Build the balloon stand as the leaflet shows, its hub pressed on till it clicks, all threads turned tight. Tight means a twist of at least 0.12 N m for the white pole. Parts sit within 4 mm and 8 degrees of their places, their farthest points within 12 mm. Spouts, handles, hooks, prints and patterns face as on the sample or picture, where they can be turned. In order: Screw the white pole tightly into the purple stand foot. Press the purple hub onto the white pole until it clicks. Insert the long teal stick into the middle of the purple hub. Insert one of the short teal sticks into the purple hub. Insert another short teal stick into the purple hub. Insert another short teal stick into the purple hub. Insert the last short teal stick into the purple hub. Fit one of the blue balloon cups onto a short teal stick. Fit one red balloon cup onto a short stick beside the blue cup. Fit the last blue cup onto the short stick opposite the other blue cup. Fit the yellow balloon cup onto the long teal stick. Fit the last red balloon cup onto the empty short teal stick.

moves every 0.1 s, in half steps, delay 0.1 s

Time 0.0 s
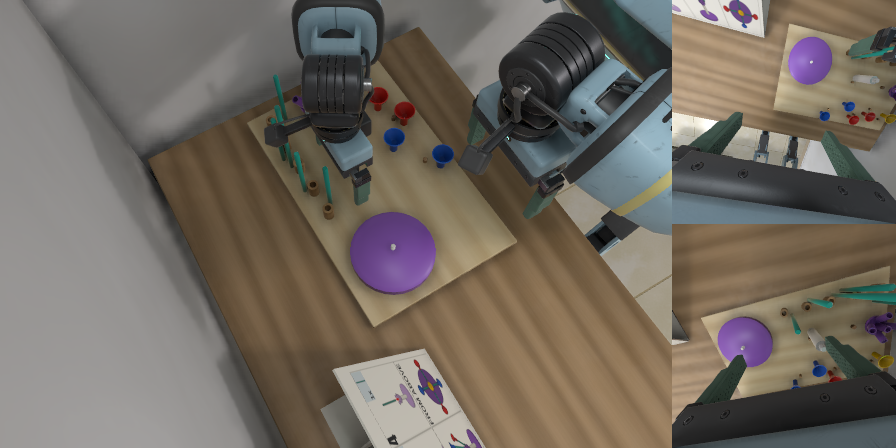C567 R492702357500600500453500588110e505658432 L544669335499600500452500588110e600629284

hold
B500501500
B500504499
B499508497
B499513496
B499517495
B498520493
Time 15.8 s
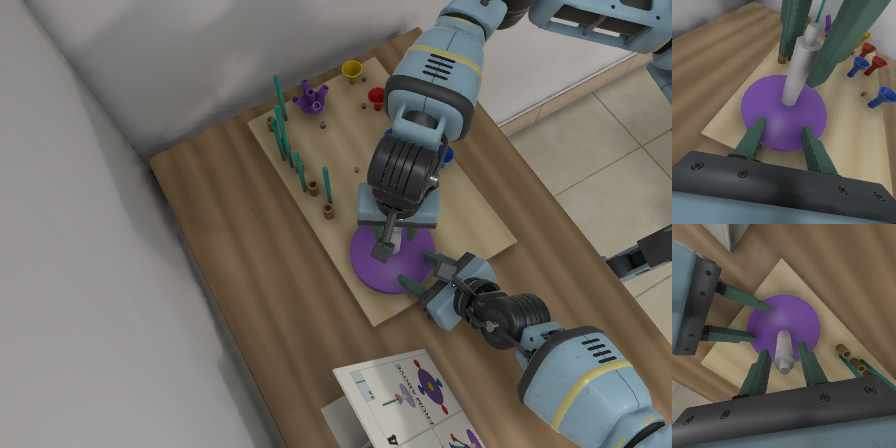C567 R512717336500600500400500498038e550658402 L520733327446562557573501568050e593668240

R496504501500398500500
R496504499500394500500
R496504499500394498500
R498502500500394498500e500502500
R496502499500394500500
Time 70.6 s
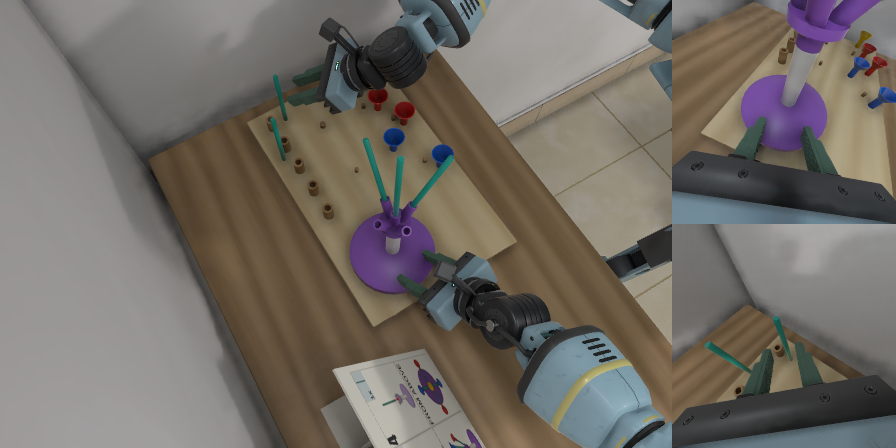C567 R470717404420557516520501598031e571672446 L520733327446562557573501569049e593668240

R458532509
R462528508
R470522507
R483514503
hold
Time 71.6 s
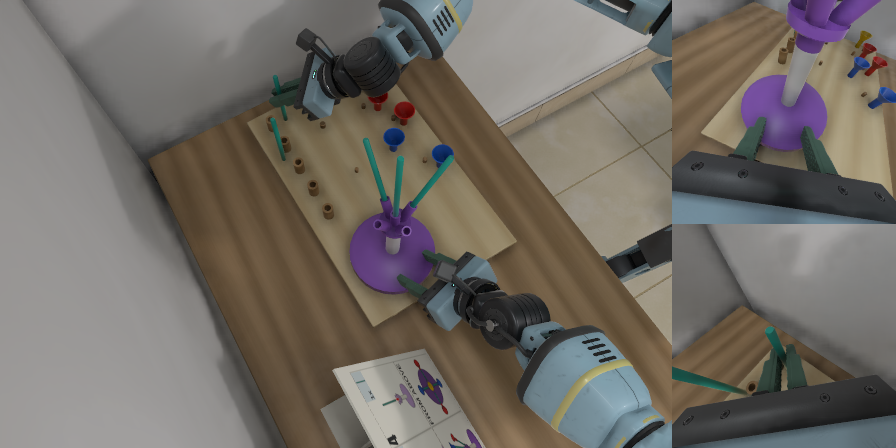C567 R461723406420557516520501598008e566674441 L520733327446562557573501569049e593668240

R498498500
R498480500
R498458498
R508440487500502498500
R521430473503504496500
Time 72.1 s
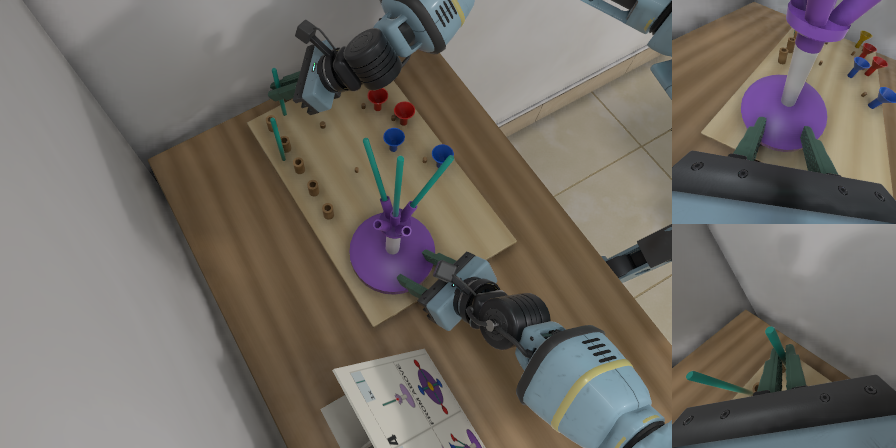C567 R462717406420557517521501598007e566673441 L520733327446562557573501569049e593668240

R533428459503506494500e497466493 Le496504510
R539426448505506495500e492462485
R539424446505508495500e489460478
R537426445505508493500
R537426445507508493500
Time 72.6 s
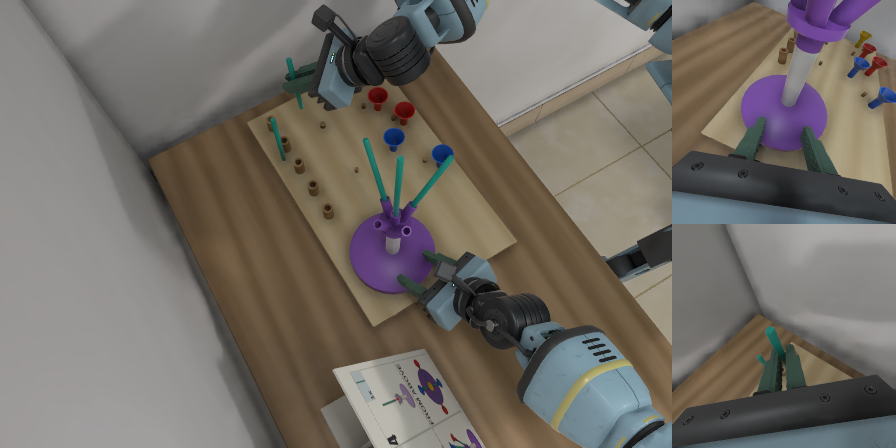C567 R472695393423560523526496596007e565664439 L520733327446562557573501569049e593668240

R536422441507510493500
R532424442508510491500
R530424440508510491500
R527428437508512491500
R523428435508512491500
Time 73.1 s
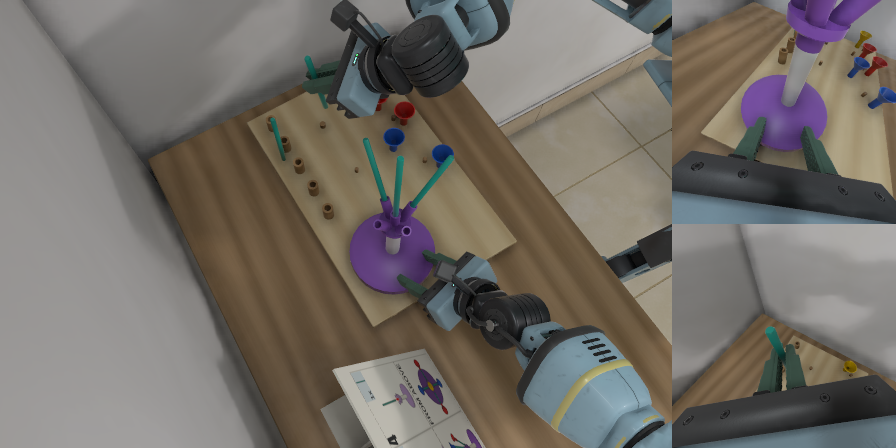C567 R484671375431563535535486593007e559649421 L520733327446562557573501569049e593668240

R522432429508512491500
R519440424510514491500
R512454417510514489500
R507472408510514489500
R501502407512514490500e503482369
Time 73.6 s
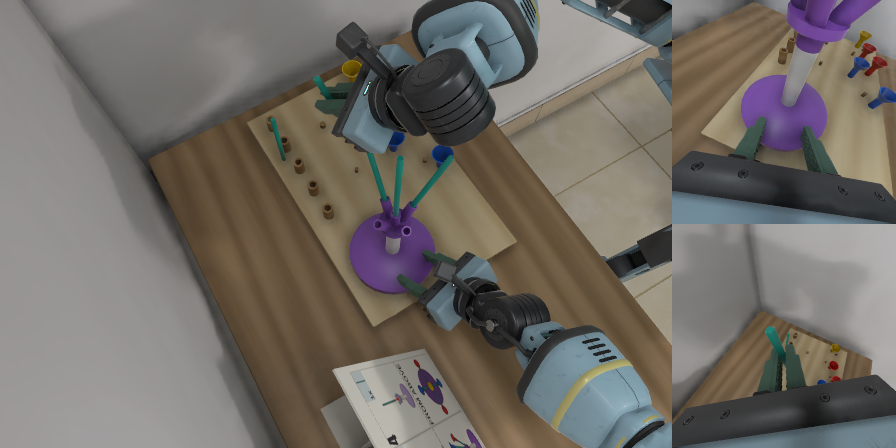C567 R489656355442566547544476587007e556639399 L520733327446562557573501569049e593668240

R499530409512514488500e510496368
R498554416512514488500e511516370
R498574429512516488500e514538379
R503584446512516488500
R508586461510516487500
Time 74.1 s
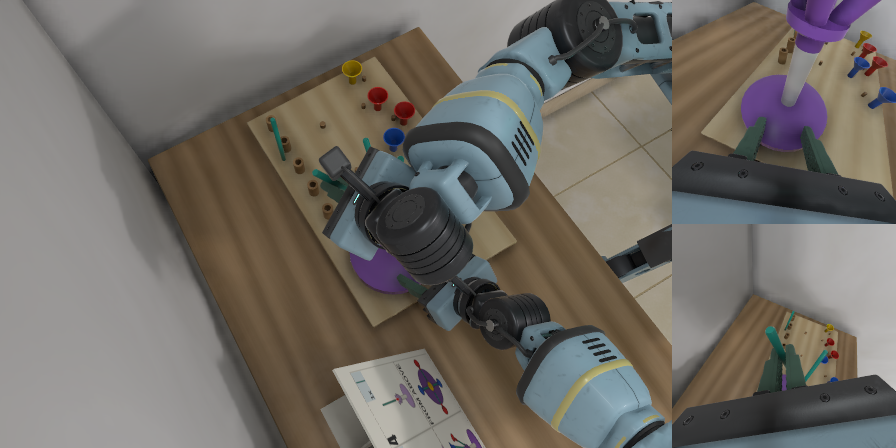C567 R491668333457565563552461576007e559641363 L520733327446562557573501569049e593668240

R511572482508512491500
R511550496507508493500
R506526503
R500510500500502498500
R496502499
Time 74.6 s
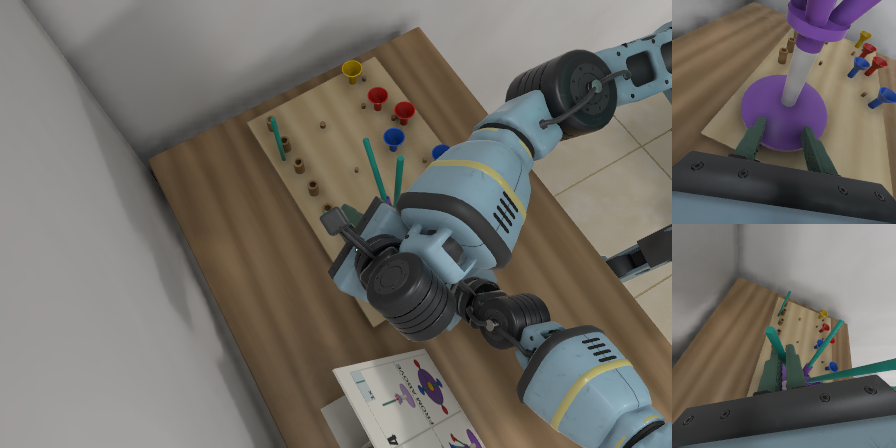C567 R494682329467563570556453568007e559652351 L520733327446562557573501569049e593668240

hold
R496504501
R499508504
R505514505
R507518507500500500500e494488521
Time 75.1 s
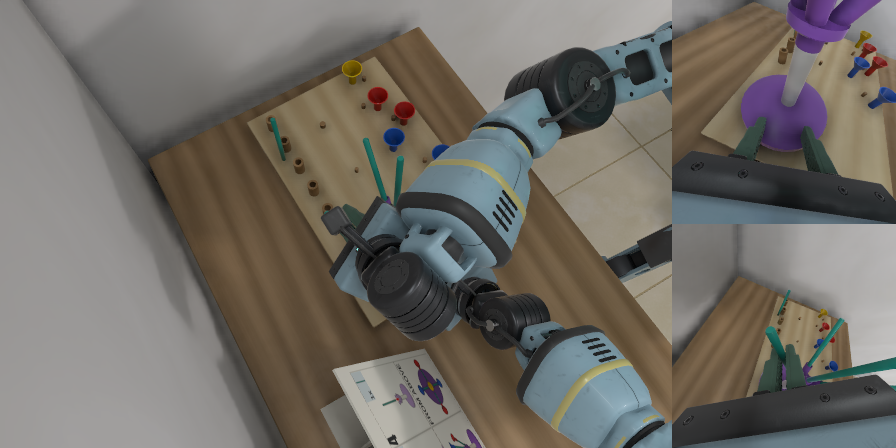C567 R495683330467563570556453569007e558652353 L520733327446562557573501569049e593668240

R507520507e497486518
R505524505500500500500e500488514
R507528505e497492516
R509538508e493498515
R511544510e491504519
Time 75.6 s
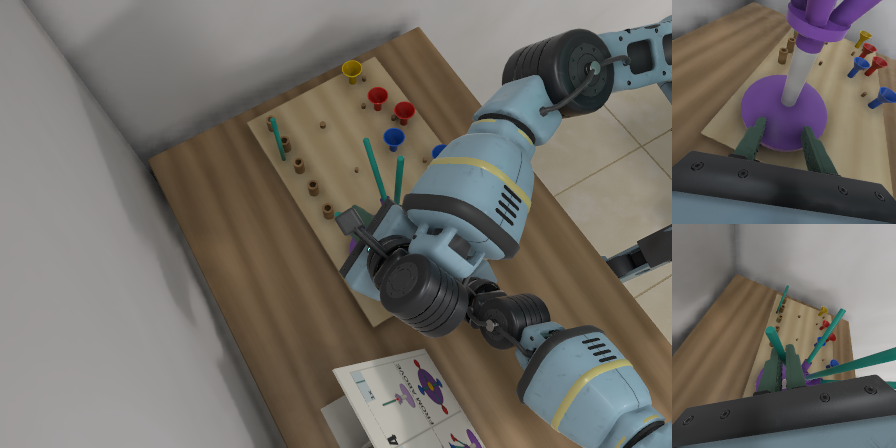C567 R497687331466562570556454568007e558649356 L520733327446562557573501569049e593668240

R511546510
R509544508
R505538505
hold
hold
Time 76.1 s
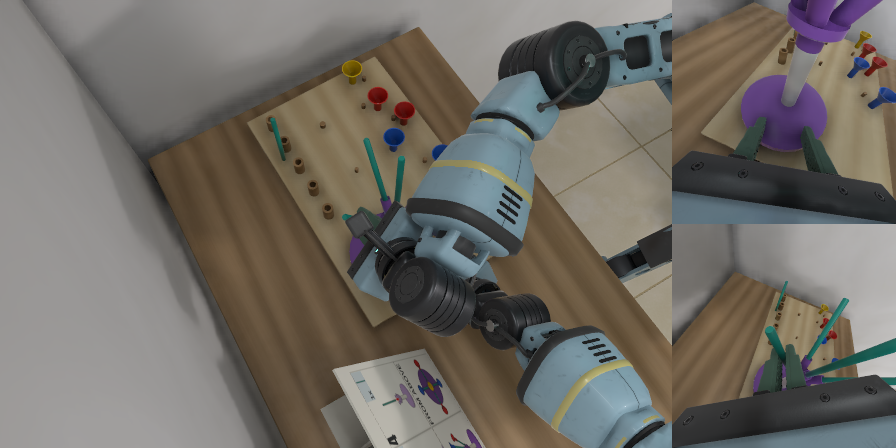C567 R499690332465562571557454568007e557648359 L520733327446562557573501569049e593668240

R501530504
R499522504
R497514504
R496508501499500494525
R496506501499500496500
hold
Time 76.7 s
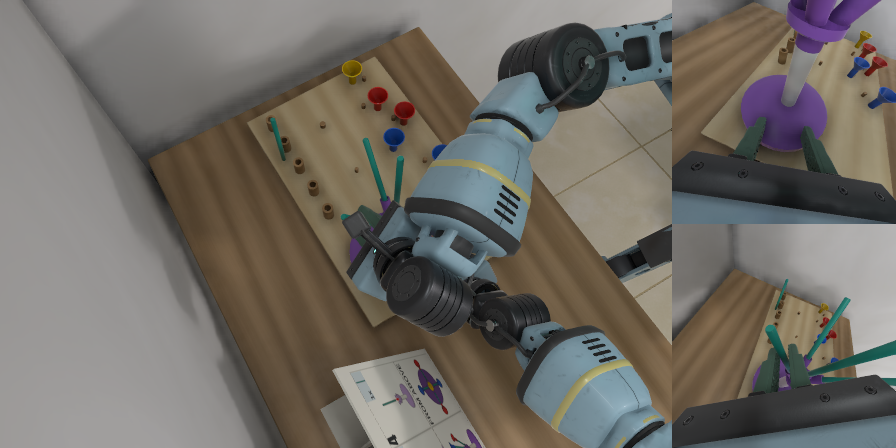C567 R499691332466563570556453568021e557649358 L520733327446562557573501569049e593668240

hold
R499500496
R505488483
R512472465
R526456454496496501500e525470470
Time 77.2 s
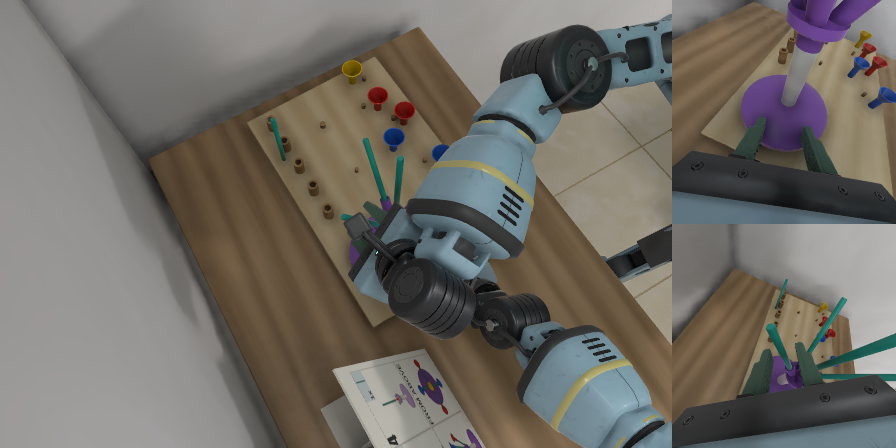C567 R500688330467563570556453569032e558648357 L520733327446562557573501569049e593668240

R540446452491492503500e529450484
R553446474489490502500e521438520
R561454502489490502500
R563460535489490504500
R565468559489490504500
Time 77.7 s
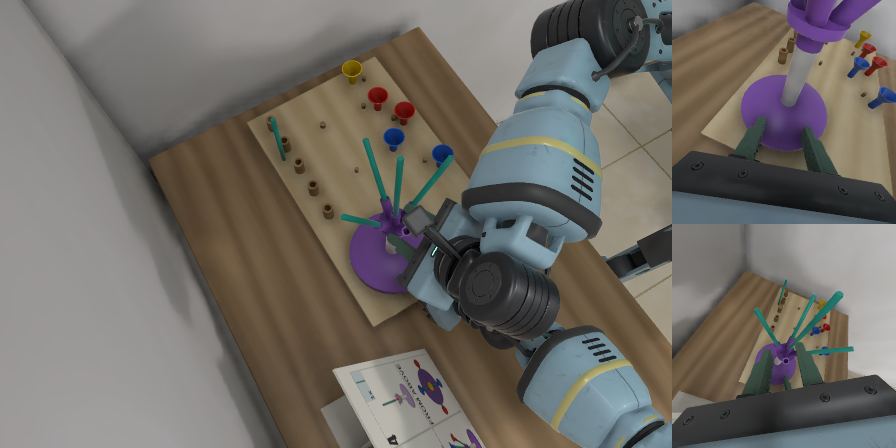C567 R514674323459567562551461577032e563635359 L520733327446562557573501569050e593668240

R558474576487490504500
R551480585488490502500
R543484594489490502500
R534488599489490502500
R524494603489490502500
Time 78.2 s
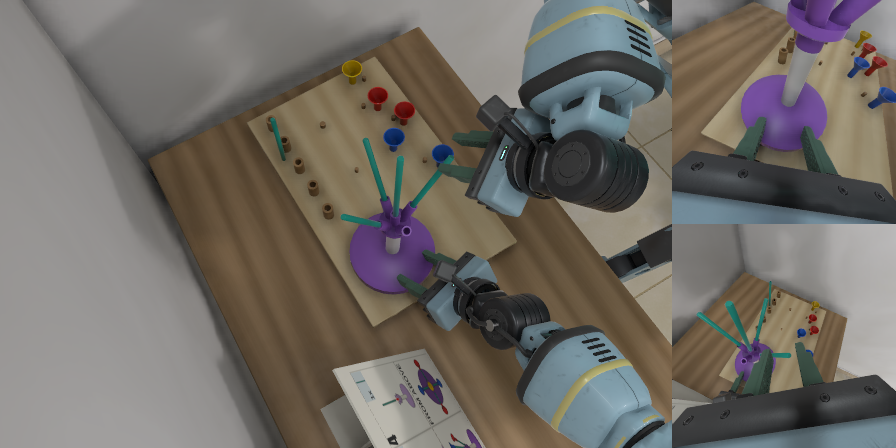C567 R530667346450571549544472585032e566623391 L520733327446562557573501569050e593668240

R513498606489492502500
R497506607491492503500
R481516602491492503500
R458528592492492501500e511578605
R438536579491492503500e504590586
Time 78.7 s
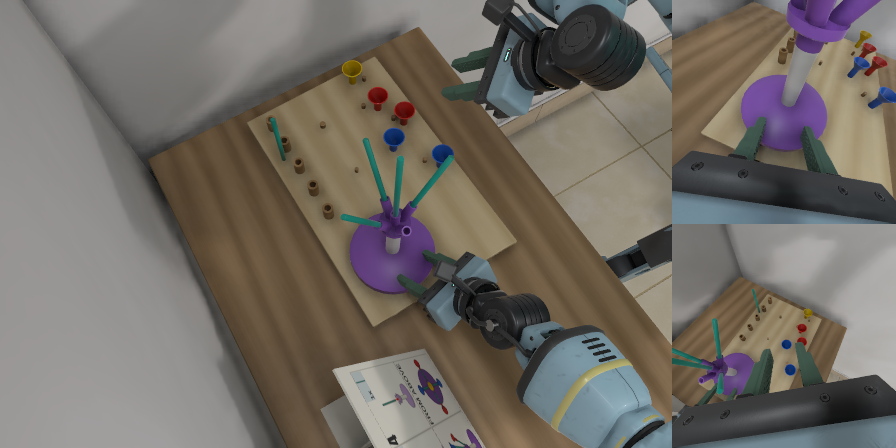C567 R529669376443574536535482592032e572636432 L520733327446562557573501569050e593668240

R420548558491492503500e502576559
R411552536491492503500e494568536
R403556521493492503500
R401560508493492503500
R403562496493492503500
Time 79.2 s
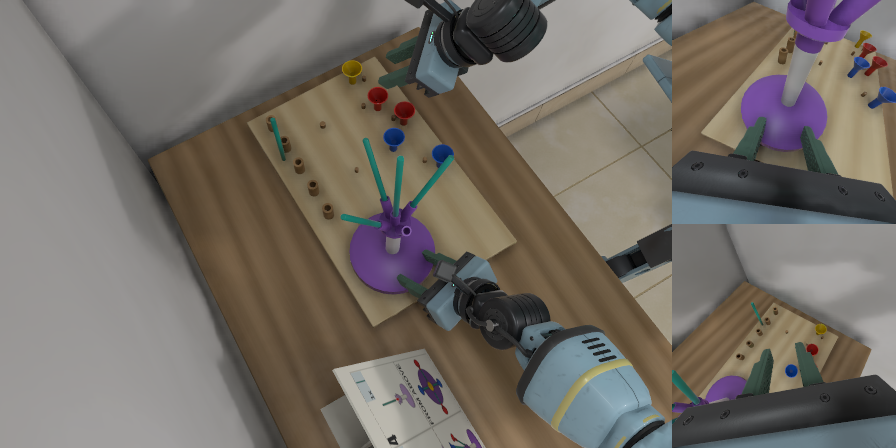C567 R508682386439575527529490595032e571651441 L520733327446562557573501569050e593668240

R404564490491492503500
R403566486491492503500
R408566483493494503500
R412568483493494503500e471516467
R417568486493492503500
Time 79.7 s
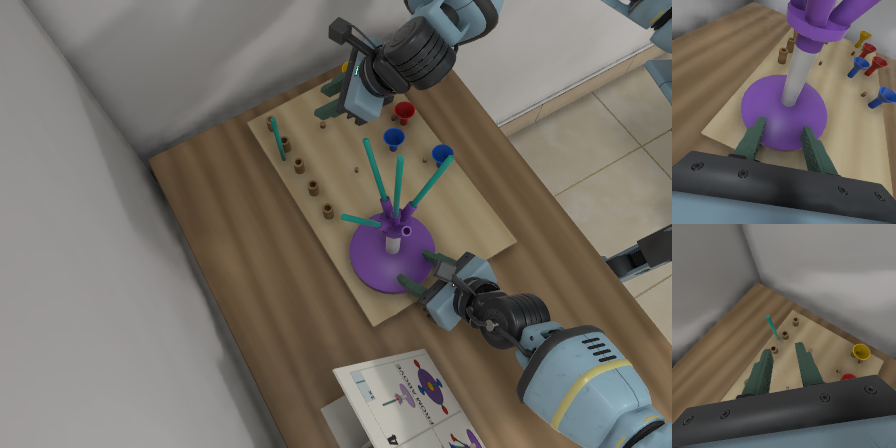C567 R481701384436575517523497597032e563659434 L520733327446562557573501569050e593668240

R435558491495494503500
R454544495496496501500
R474522496
R490508496
hold
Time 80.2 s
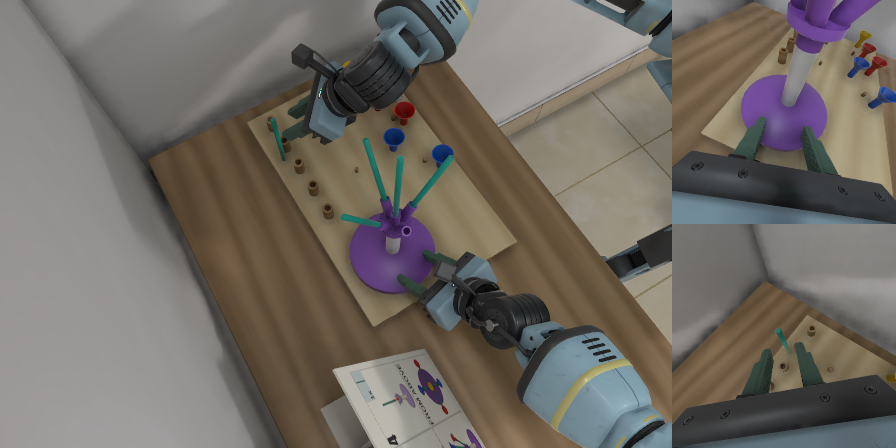C567 R471710383435575513520500598032e560663430 L520733327446562557573501569050e593668240

hold
R486516502
R473530506
R466540507
R465542506
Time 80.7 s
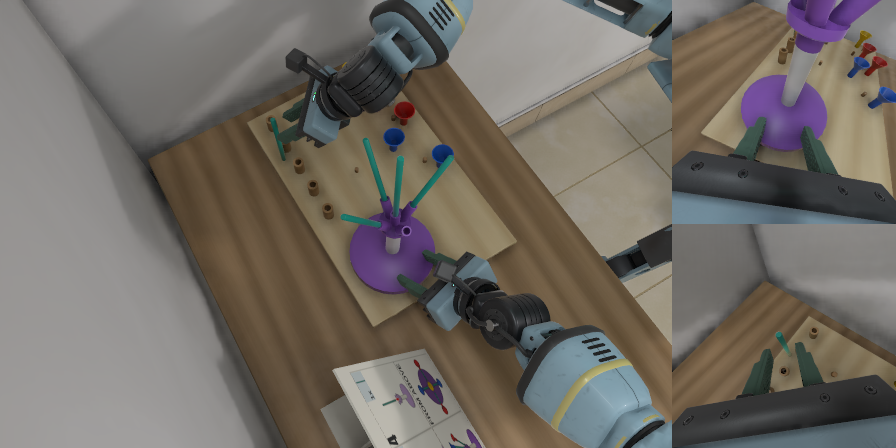C567 R466714383435574513520500598032e558665428 L520733327446562557573501569050e593668240

R469536505
R475528504
R485516504
R494506501
hold
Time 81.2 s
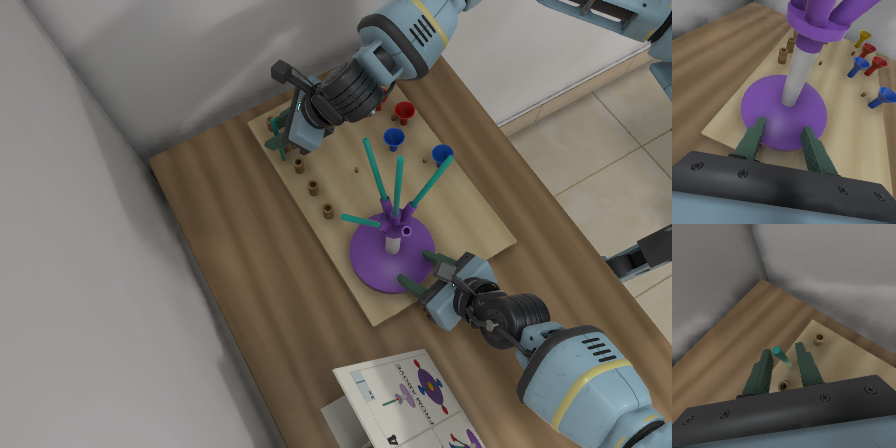C567 R461720384435574513520500598032e556668425 L520733327446562557573501569050e593668240

R496504499500500500468
hold
hold
hold
hold
hold
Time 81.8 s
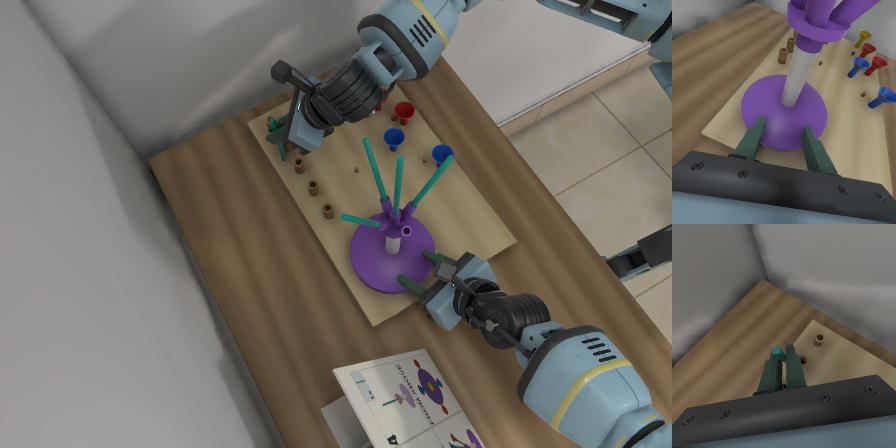C567 R461720384434574513520500598007e556668425 L520733327446562557573501569050e593668240

R498490500
R498468500
R504442499502496500500
R518422499508490501500
R539418496514486500500e524462528
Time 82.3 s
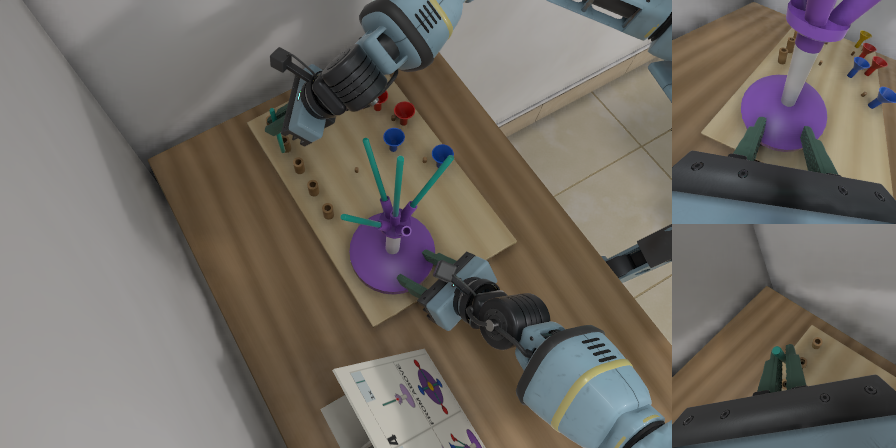C567 R464708384433573512516498599007e558663428 L520733327446562557573501568050e593668240

R558422491516482501500e531460535
R571428487516480503500
R576432484516480503500
R579436476516480501500
R580440469514482500500
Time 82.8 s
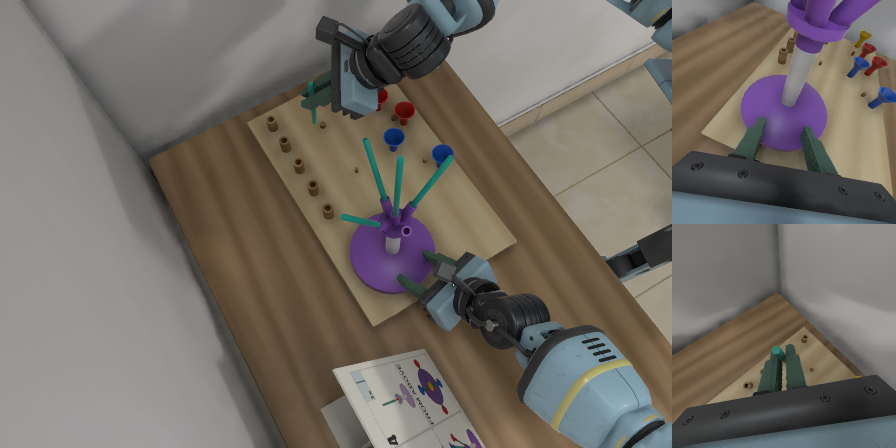C567 R482689381429570511500485599007e565656436 L520733327446562557573501568050e593668240

R577444462514482500500
R577446454514482500500e505482497
R572448445514482500500
R566454434514484500500e487474469
R559458423512484502500e477474454
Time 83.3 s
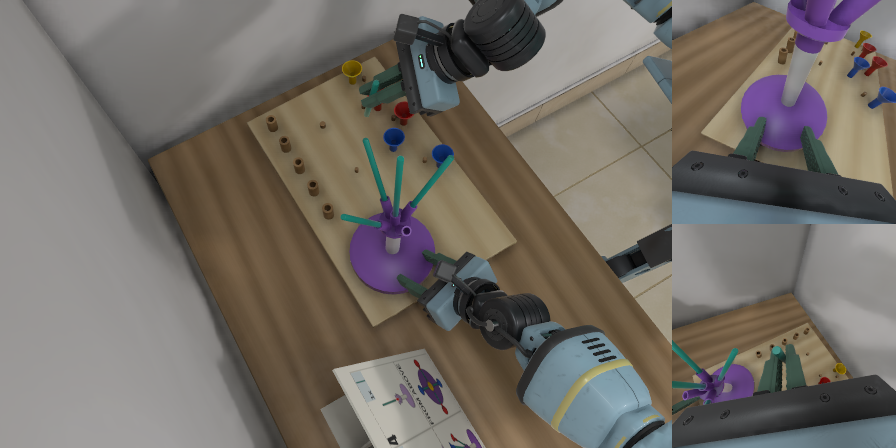C567 R504673368427568508483471594007e568650437 L520733327446562557573501568050e593668240

R553466413512484502500
R546470408512484502500
R538476403512486500500
R529486399510486500500
R522494392510486502500
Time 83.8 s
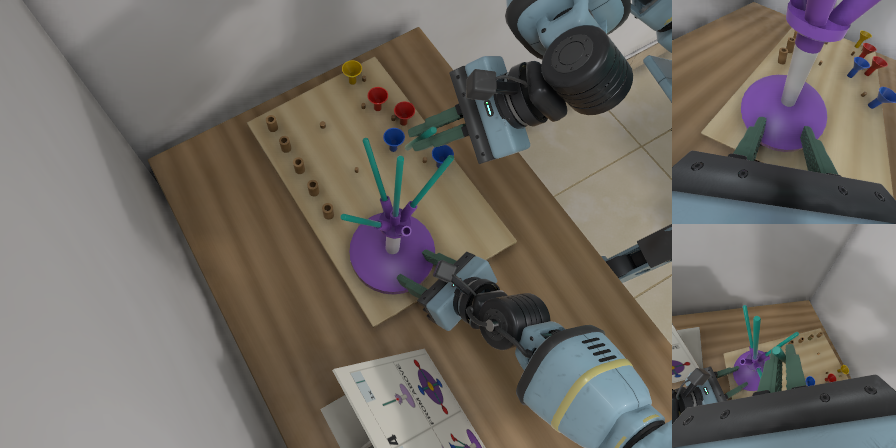C567 R518664344425566505471460587007e562640419 L520733327446562557573501568050e593668240

R515508395510486502500e487474407
R508522402508488501500
R498538425506490501500
R488556449506490501500
R484562477506490501500
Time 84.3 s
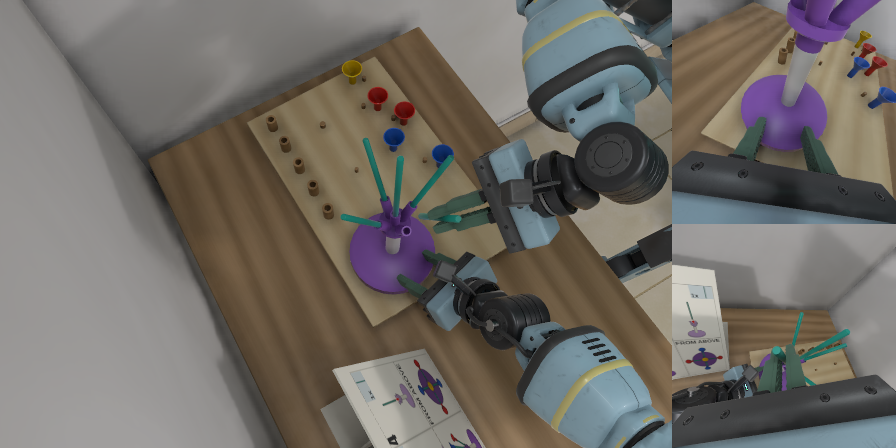C567 R522669319423564502462452580007e558636395 L520733327446562557573501568050e593668240

R484554499504494501500
R487536508502496500500
R493518507
hold
hold
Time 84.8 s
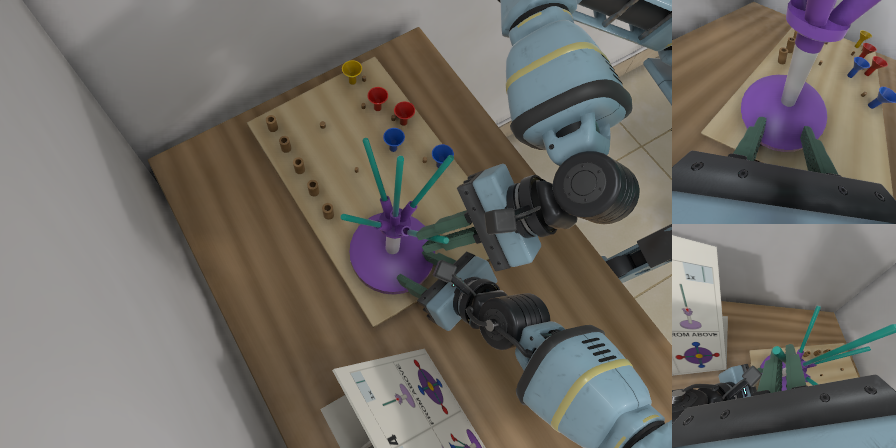C567 R519679318423564500459450576007e555641394 L520733327446562557573501568050e593668240

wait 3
R494502501
hold
hold
R496502499
hold
hold
R495510503
R492518509
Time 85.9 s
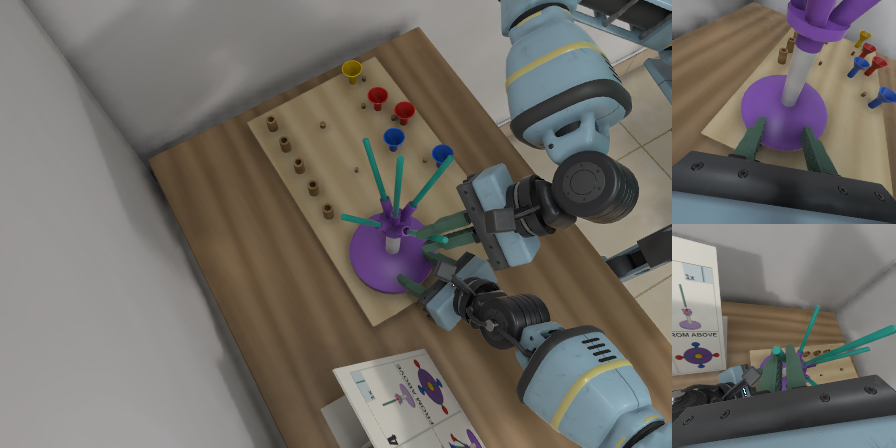C567 R519678318423564500459450576007e555641394 L520733327446562557573501568050e593668240

R490520511502500498500
R490518509
R490522509
R490528513
R487534516
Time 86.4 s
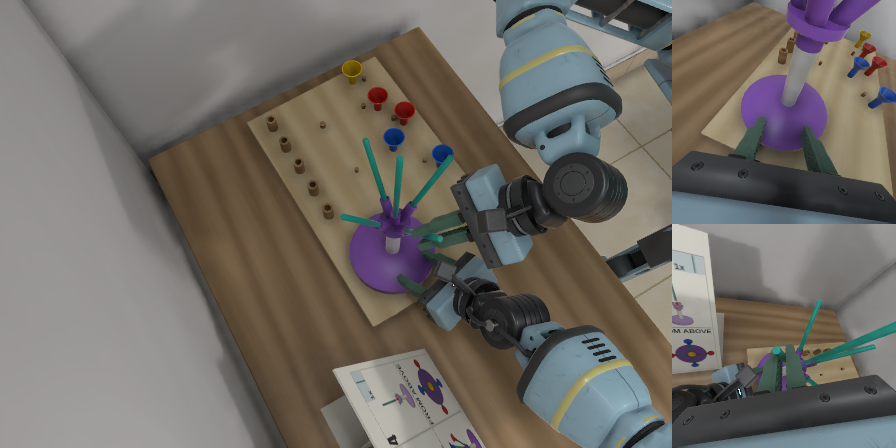C567 R518682320423564501459450576007e554643396 L520733327446562557573501568050e593668240

R483540517
R483540517
R485536516
R486534514
R484534514501502496500
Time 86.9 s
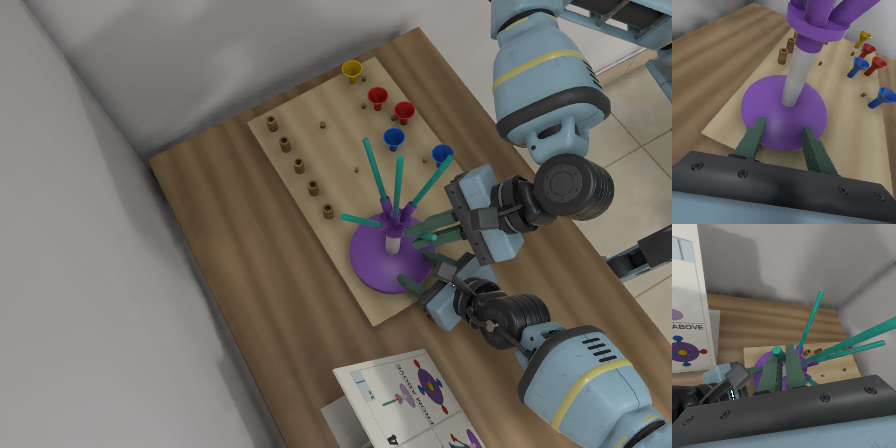C567 R517687322422563500459449576007e553646399 L520733327446561557573501568050e593668240

hold
hold
R486526510
R491518507
R493510505
R495504503503502496525
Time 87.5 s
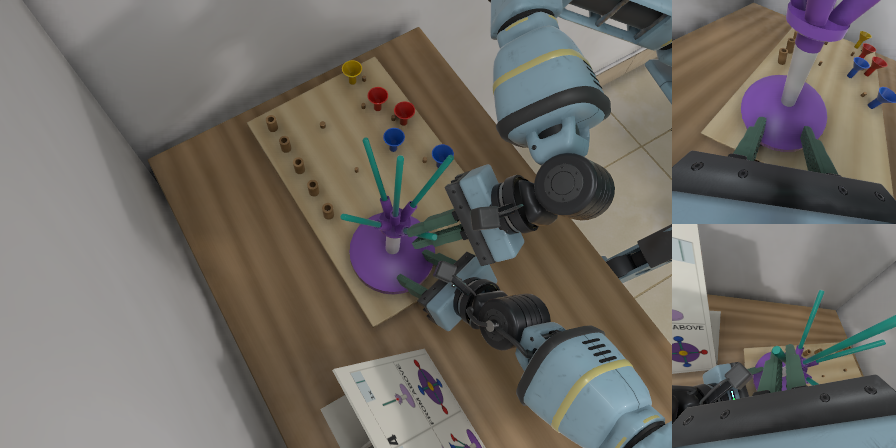C567 R517687322422563500459450576007e553646399 L520733327446562557573501568050e593668240

R496504501503502496500
hold
hold
R500500500
R512488500
